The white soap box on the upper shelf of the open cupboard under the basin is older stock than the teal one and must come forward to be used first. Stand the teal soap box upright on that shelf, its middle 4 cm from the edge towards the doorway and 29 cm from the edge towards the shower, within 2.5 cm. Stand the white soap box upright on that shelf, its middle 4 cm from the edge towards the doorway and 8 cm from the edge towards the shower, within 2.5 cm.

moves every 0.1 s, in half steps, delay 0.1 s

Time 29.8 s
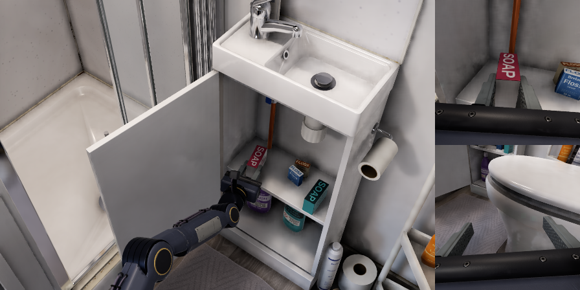C549 R525814293525532591596480480110e506719224 L525811498541518589591500458033e457762392

hold
hold
hold
hold
hold
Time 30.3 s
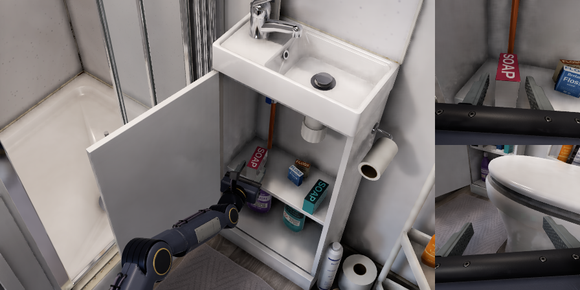C549 R525814293525532591596480480110e506719224 L525811498542518589590500457056e457763393

hold
L488494478
L478488453
L473476428
L476470411
L482466412
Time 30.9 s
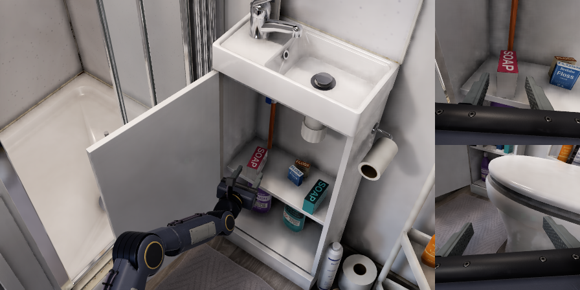C549 R525814293525532591596480480110e506719224 L522810490542517589590500457056e452753392

L491468424
L496476444
L499482460
L497490482
L499494492
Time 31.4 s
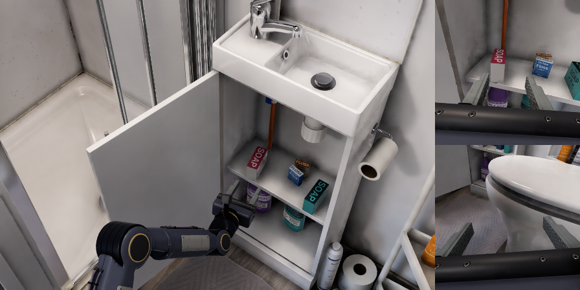C549 R525814293525532591596480480110e506719224 L519803472542517589590500457056e448738388

hold
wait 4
L498498500
hold
hold
hold
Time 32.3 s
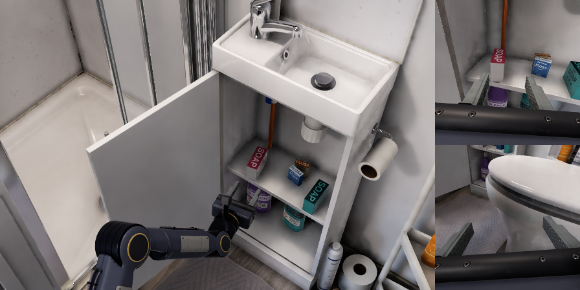C549 R525814293525532591596480480110e506719224 L519803472542518589590500457056e448738388

hold
hold
hold
hold
hold
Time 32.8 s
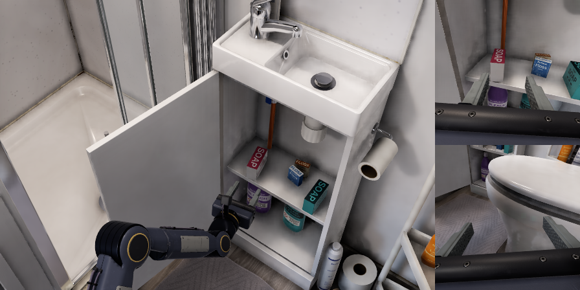C549 R525814293525532591596480480110e506719224 L519803472542518589590500457056e448738388

hold
